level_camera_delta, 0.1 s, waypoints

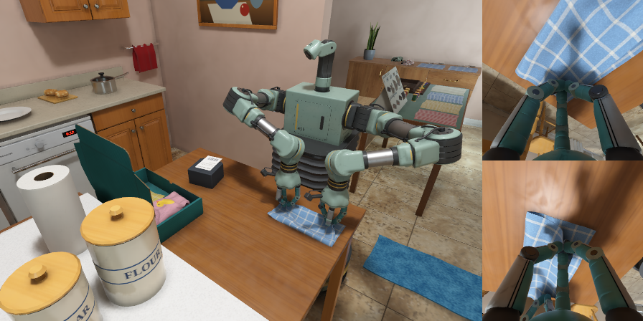R 159 672 848, 0 100 0, 79 0 62, 1, tips 0 -8 146, 6 6 146, -9 5 146. L 299 673 743, 0 100 0, -58 0 82, 0, tips 0 9 145, 5 2 146, -7 -6 146. Base. Camera 710, -1 50 87, 100 1 0

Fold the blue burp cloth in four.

R506508507500501500536t500529479i468480468m533480469 L506508508500500500539t500473481i465515466m535522466 B500500500
